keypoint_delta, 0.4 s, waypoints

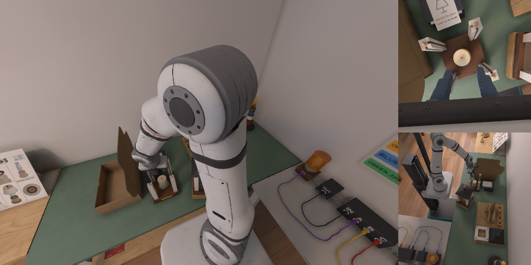R -197 572 359, -4 96 27, 99 1 13, 40. Base. Camera 799, 0 67 74, 100 0 0

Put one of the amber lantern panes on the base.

R557503633537506501511505450 B500500500
